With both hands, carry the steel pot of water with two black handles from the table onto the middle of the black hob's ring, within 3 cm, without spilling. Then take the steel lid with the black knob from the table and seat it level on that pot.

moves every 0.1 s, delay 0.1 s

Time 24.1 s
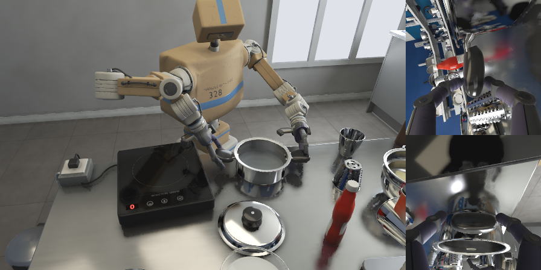C535 R514668457553585499502500600076t500450646i500542647e423604470 L589666456491519402518597517029t500522646i500476647e600667580

Ri500495500 Lt500494500i500505500
Ri500495500 Lt500494500i500500499
Ri500495500 Lt500494498i500509497
Ri500495500 Lt500484492i500526489
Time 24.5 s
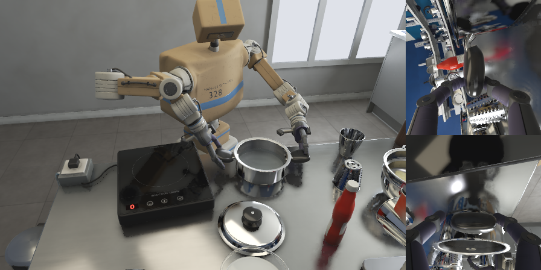C535 R514668457553585499502500600071t500449646i500537647e423604470 L589666456491519402518597517022t500517647i500479647e600667580

Ri500495500 Lt500475485i500540478
Rt500510500i500490498 Lt500472484i500542475
Rt500522498i500475493 Li500541476
Rt500532495i500462485
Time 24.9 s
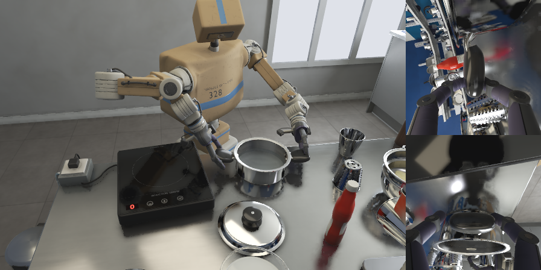C535 R514668457553585499502500600066t500450646i500532647e423604470 L589666456491519402518597517017t500515645i500481646e600667580

Rt500528493i500463483
Rt500533491i500458480
Ri500457479
hold
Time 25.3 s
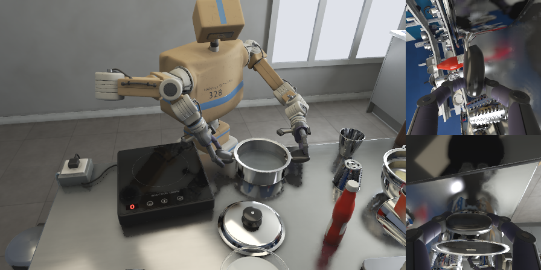C535 R514668457552585499503500600048t500462645i500527645e424604470 L589666456491519402518597517017t500515645i500481646e600667580

hold
R500495502
hold
R500495502
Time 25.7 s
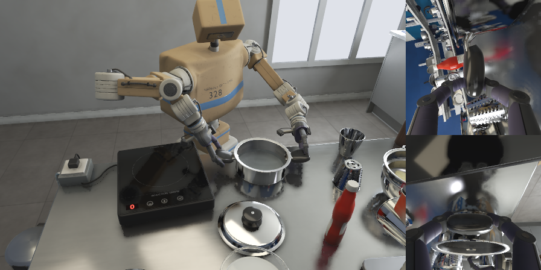C535 R514668457553585499503499600048t500463645i500527646e424604470 L589666456491519402518597517017t500515645i500481646e600667580

hold
hold
hold
R500494501 L499495501
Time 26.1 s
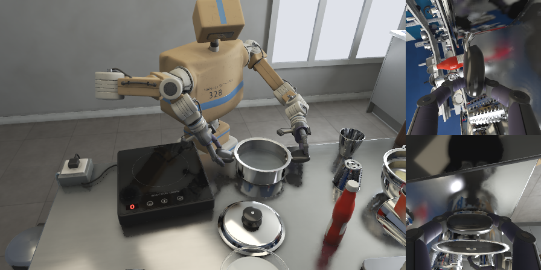C535 R514668457553585499502499600048t500463645i500527646e424604471 L589666456491519402518597517017t500515645i500481646e600667580

R500490501 L499491502
R500484502 L499484502
R499478502t500529492i500455477 L499476502t500470484i500538478
R499472502 L498471502
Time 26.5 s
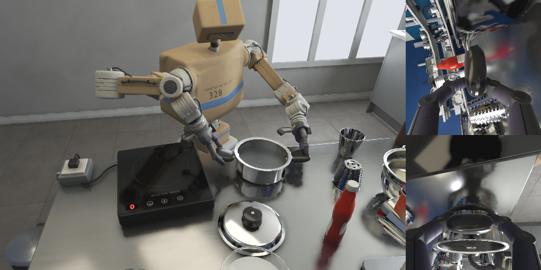C535 R515666457552585499502499600047t500463645i500527646e424602471 L589665456492519402518597518017t500518646i500484645e600667580

R499470502 L499468502
R500470502 L499468502t500469483i500536479
R499468502 L499470502
R499473502 L499476502
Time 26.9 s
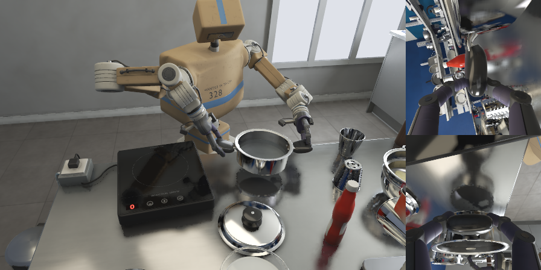C535 R514656457552585499502500600047t500463645i500526646e423597474 L589654456491519402518597517017t500518646i500484645e602662577

R500479502 L500482502
R500489501 L500490502
R500493501
hold
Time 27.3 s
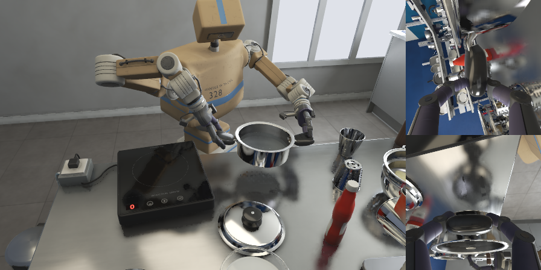C535 R514648457553585499502500600046t500463645i500526646e424594476 L589647456491519402518597517017t500518646i500484645e602658576

hold
hold
Le508488501
Le515479503
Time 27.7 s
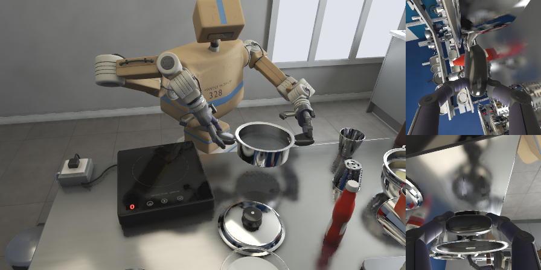C535 R514648457552585499502499600045t500463645i500525646e424594476 L589647456491519402518597517017t500518646i500484645e602658576

Le518473504
Le516471504
Le513470502
Li500535480e510470501
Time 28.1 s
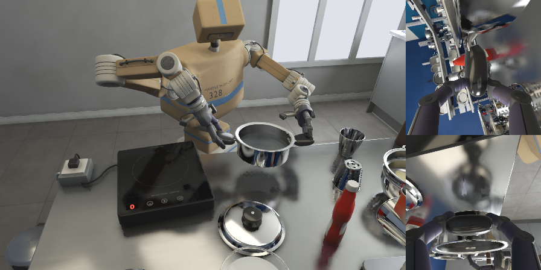C535 R514648457553585499502499600045t500463645i500526646e424594476 L589647456492518402518597517017t500518646i500484645e609650578

R499496502499500500500 Le507471500
R494496499499499500500e500505497 L495496504501501500500
R489496497499497500500e497507497 L489496505501502501500e500490498
R483496494499496501500 L483497506502504502500e499496498
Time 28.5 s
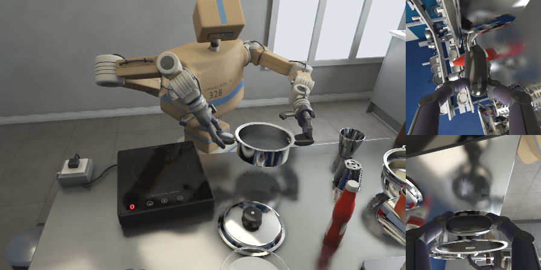C535 R514648457552585500501500600045t500463645i500526646e423595476 L588647456491518402518597517017t500518646i500484645e613640579

R479495492499495501500 L480495507502505502500e499496499
R476496491499494502500 L476496509502506502500e498498497
R474495489499493502500 L473496509502506503500e497497496
R470496488499492502500 L469497510503507503500
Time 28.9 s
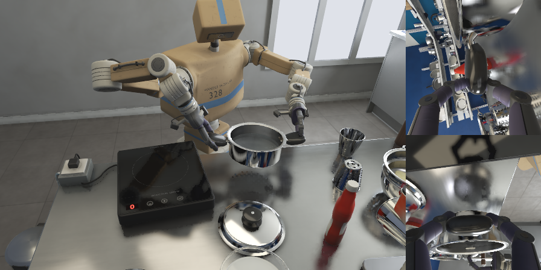C535 R506648453552586503494500600045t500463645i500526646e420598476 L581647458485520403516597518017t500518646i500484645e613639579

R468496487499491502500e497493507 L466496510503508503500
R466496486499490503500e501484510 L463496511503509504500
R465495485498490503500e505479511 L460497512503510504500t500468482i500534481
R465495485498490503500e509477510 L459497512503510504500
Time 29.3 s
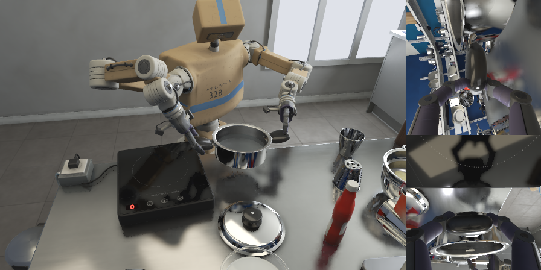C535 R491648447548587511479499598045t500464645i500526646e419595480 L565647463473523407513597520017t500518646i500484645e611639577

R464495484498489503500e514472510 L457496511502510505500
R463496483498489503500e521471507 L454497511502511506500
R463496483498489503500e526474502 L453497511502511505500
R464496484498489503500e530478498 L452497511503511505500
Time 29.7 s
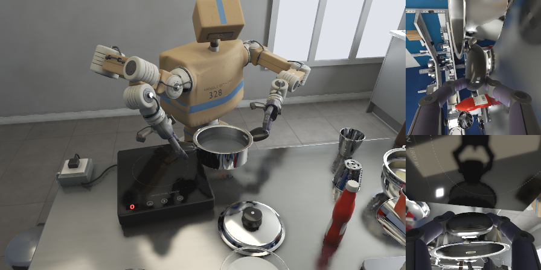C535 R479648441544589516467500594045t500464645i500526646e423587483 L550647466461524411511597521017t500518646i500484645e609639575

R465495485498488503500e534482494 L453496511503510506500
R467495486498489503500e534487492 L454498510502510506500
R469495487498489503500 L455498509501510505500
R470495488497490502500 L456497509501510505500
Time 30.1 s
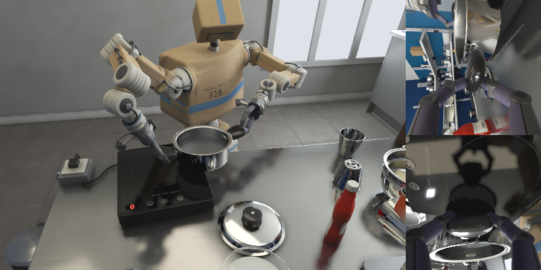C535 R464648434538590521452499588045t500464645i500526646e435580481 L531647470448523418507597523017t500518646i500484645e603641571

R473495489497491502500 L459497508502509505500i500533483
R475495490498491502500 L461497507501508505500
R477495491498491502500 L464497506501507505500
R480497493498493501500 L468498506501507505500
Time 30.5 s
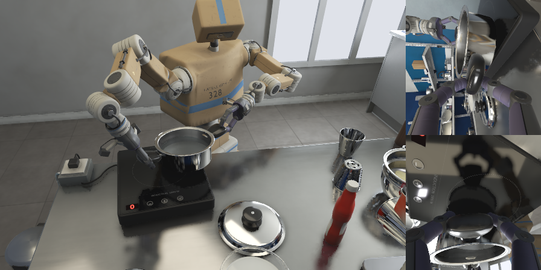C535 R452648428532592524441499581045t500464645i500526646e444580476 L514647474437521425505597524017t500518646i500484645e596643566

R482498495498494501500 L472500505501506504500
R485501496498495501500 L476503504500505504500e485502492
R489503497498495500500 L481505503500504503500e488500494
R494505500 L489506502e492499496
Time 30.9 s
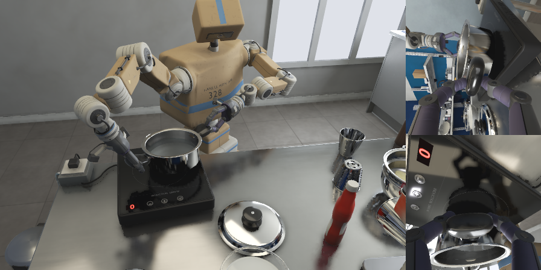C535 R445649425528593526434499575044t500464645i500526646e446583472 L502648476430519431502597524017t500518646i500484645e590645564

R498504502 L495505502e496499498
R500503503499500500500 L499504501e498500499
R501501503 L500504501501501501500e497501499
Rt500523494i500459477 Le496501498
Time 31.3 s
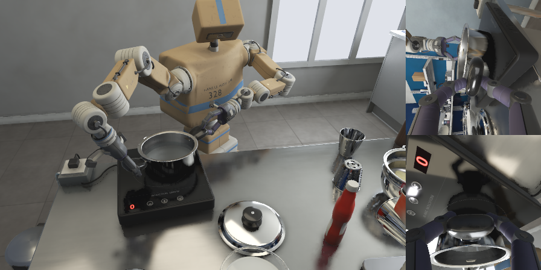C535 R443653424527593526432499573038t500468645i500523645e446585471 L499652476429518432502597524017t500518646i500484645e590645563

Rt500525491i500467483
Ri500469486
hold
Rt500524492i500467484
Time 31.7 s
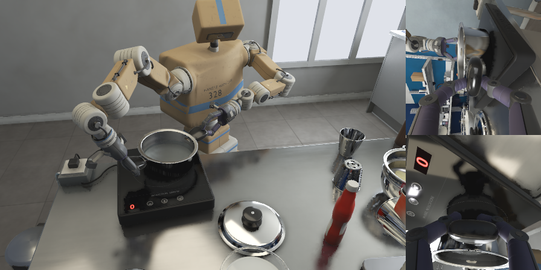C535 R443653424527593525431501573023t500474643i500513642e445585472 L499653476428518433501597525016t500517646i500485645e590646563

hold
Rt500523492i500466481
Lt500468481i500533483
hold
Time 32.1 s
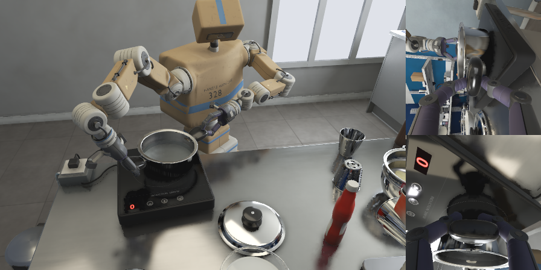C535 R443653424527593525431500573023t500474643i500514643e445585472 L499653476428518433501597525016t500517646i500485645e590646563

hold
hold
hold
hold
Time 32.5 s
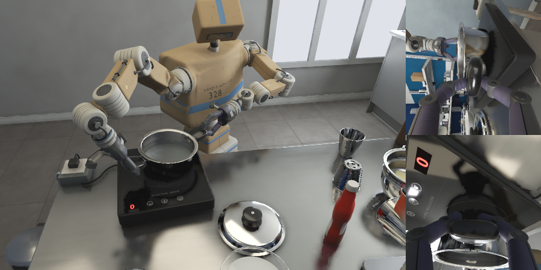C535 R443653424527593525431500573023t500474643i500514643e445585472 L499653476428518433501597525016t500517646i500485645e590646563

hold
hold
hold
hold
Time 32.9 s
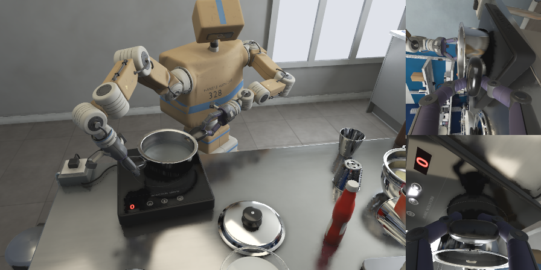C535 R443653424527593525431500573023t500474643i500514643e445585472 L499653476428518433501597525016t500517646i500485645e590646563

hold
hold
hold
hold
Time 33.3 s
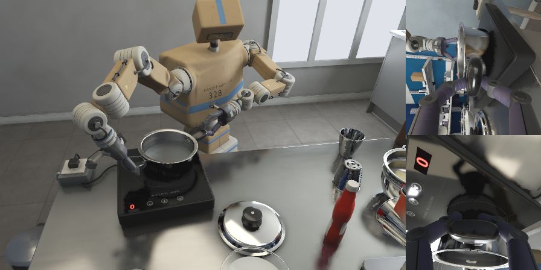C535 R443653424527593525431500573023t500474643i500514643e445585472 L499653476428518433501597525016t500517646i500485645e590646563

hold
R500498503
R500500503 L499497500
R499502503 L499497499
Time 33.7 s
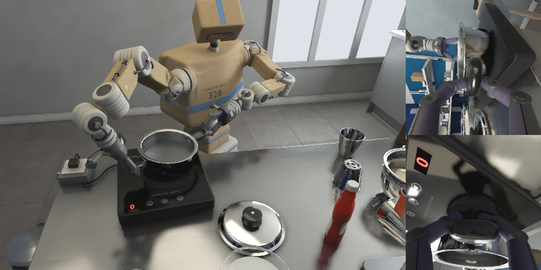C535 R443654424527593525431500573023t500474643i500514643e445585471 L499653476428518433501597525016t500517646i500484645e589646563

R499503502
R500503502 L499498499
R500502503
R500501503 L500498500
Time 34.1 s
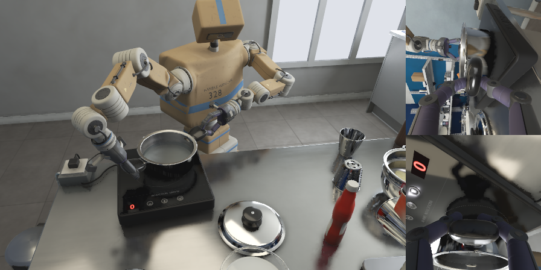C535 R442657423527593525431501573021t500475643i500513642e443586471 L498652476428518433501597524016t500516645i500484646e589645563

R500500503
hold
hold
Ri500469483
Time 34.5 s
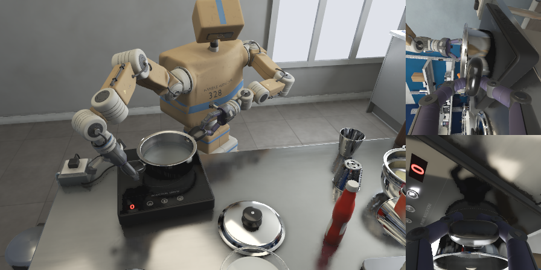C535 R442658423528593525431501573019t500476643i500512642e443587470 L498652476428518433501597524016t500516645i500483646e589645563

hold
Lt500471484i500532485
Lt500476488i500523491
L500500500t500480491i500517494
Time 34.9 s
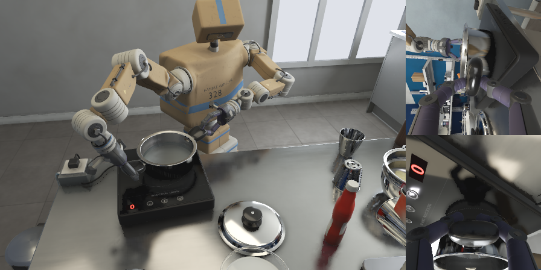C535 R442658423527593525431501573018t500477643i500512642e443587470 L498652476428518433501597524016t500516645i500483646e589645563

Lt500484493i500513496
Lt500486495i500511497
Lt500488496i500510497
Lt500489496i500508497
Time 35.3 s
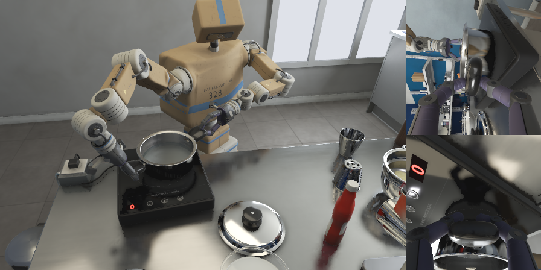C535 R442658423527593525431501573018t500477643i500512642e443587470 L498652476428518433501597524018t500516645i500482646e589645563

Lt500490497i500507498
R501497504 Lt500491497i500506499
R500498503
R499498502 Lt500492497i500506499
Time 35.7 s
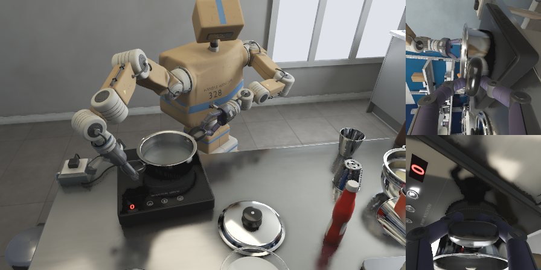C535 R442658423527593525431501573018t500477643i500511642e443587470 L498652476428518433501597524019t500517646i500482646e589645563

R498498501
R496497500 L501500501i500506498
R495497499
R495497498
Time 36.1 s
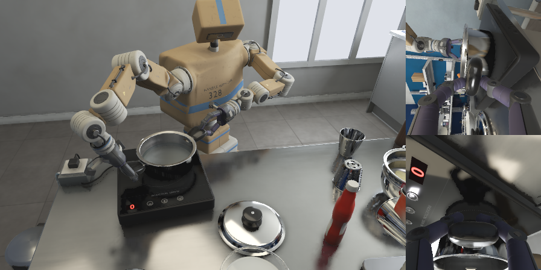C535 R441658422528593525431501573017t500477643i500511642e443588469 L498652476428518433501597524019t500516646i500481647e588645562

R495497498 Li500507498
R495497498 Li500508497
Lt500496499
R498497501 L501500501i500507498
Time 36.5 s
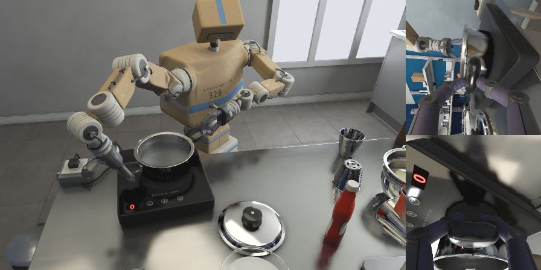C535 R439658421527593525431500573017t500477643i500511642e443590468 L498652476428518433501597524011t500511644i500483646e588645563

L500501501t500500501i500506498
hold
hold
L501501501
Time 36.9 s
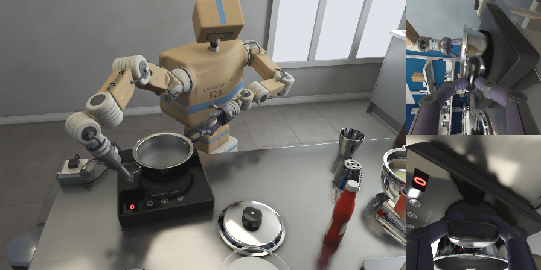C535 R439658421527593525432500573017t500477643i500511642e443590468 L498652475428517433501597524009t500510644i500484646e588645563

hold
R500495502500500500500 L500498502500500500500
hold
hold
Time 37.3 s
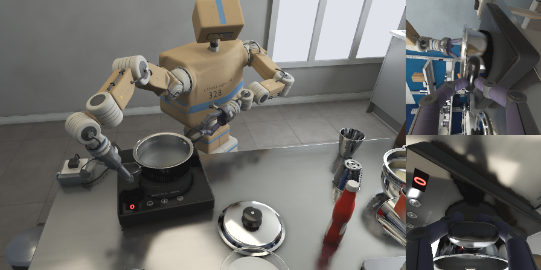C535 R439658421528593525432500573017t500477643i500511642e443591468 L498652475428517433501597524009t500510644i500485646e588645563

hold
hold
hold
hold
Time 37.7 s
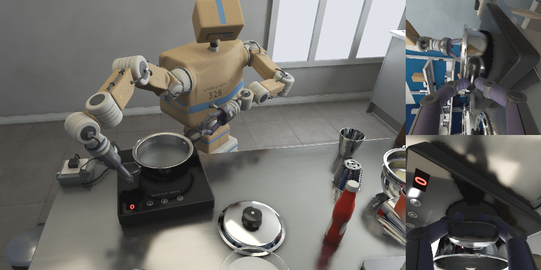C535 R439658420528593525432501573017t500477643i500511642e443591468 L498652475428517433501597524006t500510644i500487645e588645563

hold
hold
R500497502
hold
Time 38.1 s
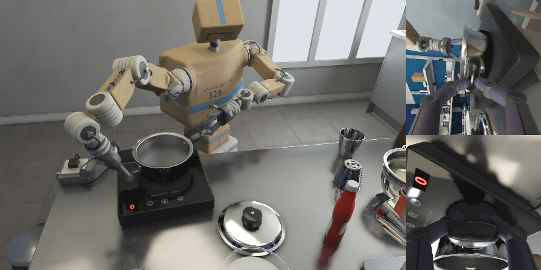C535 R439658421528593525432501573017t500477643i500511642e443591468 L498652476428517433501597524006t500510644i500487645e588645563

hold
hold
hold
hold
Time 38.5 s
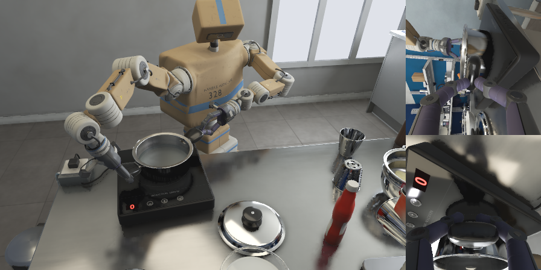C535 R439658420528593525432501573017t500477643i500511642e443591468 L498652475428517433501597524006t500510644i500487645e588645563

hold
hold
hold
hold
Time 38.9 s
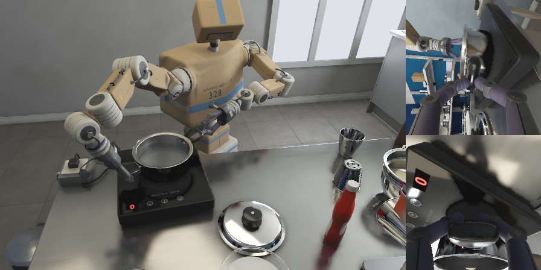C535 R439658420528593525432501573017t500477643i500511642e443591468 L498652476428517433501597524006t500510644i500487645e588645563

hold
hold
hold
hold
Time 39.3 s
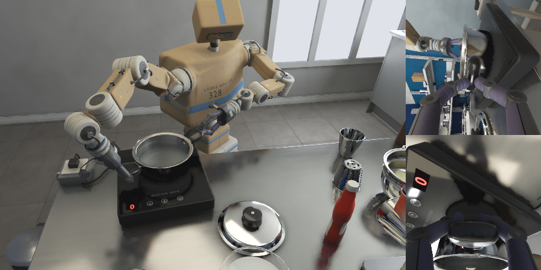C535 R439658420528593525432501573017t500477643i500511642e443591468 L498652476428517433501597524006t500510644i500487645e588645563

hold
hold
hold
hold
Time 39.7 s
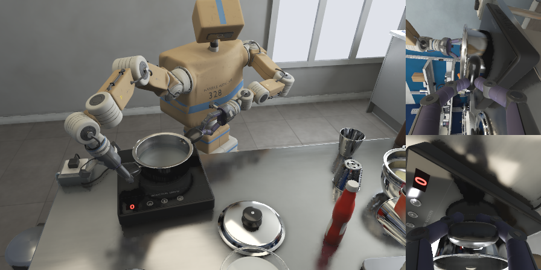C535 R439658420528593525432501573017t500477643i500511642e443591468 L498652476428517433501597524006t500510644i500487645e588645563

hold
hold
hold
hold
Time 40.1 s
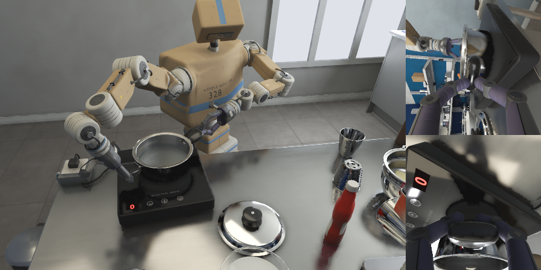C535 R439658420528593525432501573017t500477643i500511642e443591468 L498652476428517433501597524006t500510644i500487645e588645563

hold
hold
hold
hold
